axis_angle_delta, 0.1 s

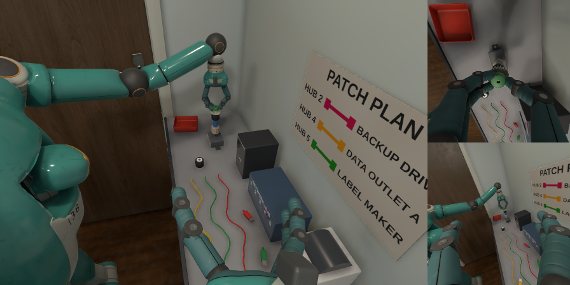R 404 -259 1166, 32 94 -7, 91 -33 -25, 126, tips 0 -75 146, 12 74 147, -12 74 147. L 620 356 941, 1 1 -100, 91 -41 0, 16, tips 0 19 145, 12 -14 146, -12 -15 147. Base. Camera 309 -419 1411, 29 73 -62, 93 -36 0

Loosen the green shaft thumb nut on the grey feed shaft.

right position: 0.0 0.0 0.0
left position: 0.0 0.0 0.2; rotation: 0.03 -0.09 1.00 0.2; gripper: 1.8; thumb: 0.0 0.2 0.0; index: 0.0 -0.1 0.0; middle: 0.0 -0.1 0.0
base: 0.0 0.0 0.0
